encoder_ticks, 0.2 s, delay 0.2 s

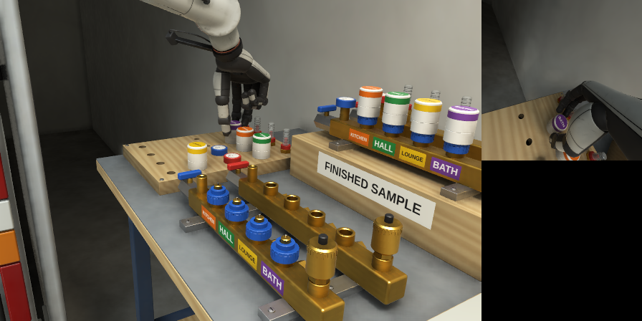R joints -1 32 74 8 48 -47, 798 85 934, -1 0 -100, 91 41 -1, 50, tips 21 31 176, 34 102 178, 9 102 178, -14 57 94, -31 55 85. Torso joints 403. Base. Camera 153 -672 1202, 62 70 -34, 75 -66 2
2038,2411,2892,2142,2599,1508,50,21,31,176,34,102,178,9,102,178,-14,57,94,-31,55,85,403,0,0,2048

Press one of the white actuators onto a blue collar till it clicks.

2037,2411,2894,2144,2596,1508,41,21,36,176,34,97,178,9,97,178,-14,57,94,-30,56,85,403,0,0,2048
